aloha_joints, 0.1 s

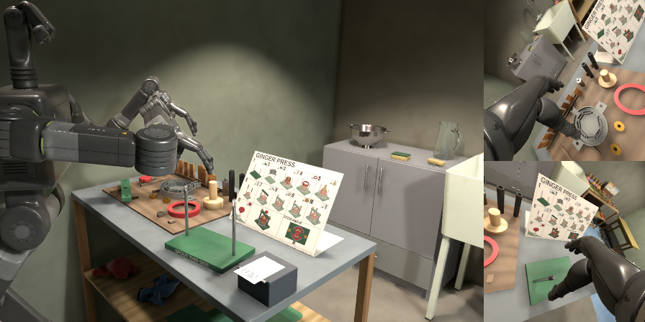R joints 83 12 -81 108 -132 100 -92, 437 40 1050, 0 0 -100, 100 0 0, 96, tips 15 -12 123, 21 106 124, 4 106 125, -13 107 122, -28 104 102. L joints 24 51 14 114 54 -103 10, 423 429 1087, 0 0 -100, -100 0 0, 96, tips 15 12 123, 21 -106 124, 4 -106 125, -13 -107 122, -28 -104 102. Torso joints 360. Base. Camera 355 -1171 1434, 19 94 -28, 98 -20 1
[0.417, 0.883, 0.253, 1.987, 0.934, -1.789, 0.170, 1.00, 0.015, 0.012, 0.123, 0.021, -0.106, 0.124, 0.004, -0.106, 0.125, -0.013, -0.107, 0.122, -0.028, -0.104, 0.102, 1.444, 0.217, -1.420, 1.883, -2.310, 1.741, -1.599, 1.00, 0.015, -0.012, 0.123, 0.021, 0.106, 0.124, 0.004, 0.106, 0.125, -0.013, 0.107, 0.122, -0.028, 0.104, 0.102, 0.360, 0.000, 0.000, 0.000]

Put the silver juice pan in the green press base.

[0.400, 0.885, 0.276, 1.978, 0.942, -1.781, 0.154, 1.00, 0.015, 0.012, 0.123, 0.021, -0.106, 0.124, 0.004, -0.106, 0.125, -0.013, -0.107, 0.122, -0.028, -0.104, 0.102, 1.447, 0.194, -1.424, 1.872, -2.311, 1.750, -1.593, 1.00, 0.015, -0.012, 0.123, 0.021, 0.106, 0.124, 0.004, 0.106, 0.125, -0.013, 0.107, 0.122, -0.028, 0.104, 0.102, 0.360, 0.001, -0.024, -0.063]
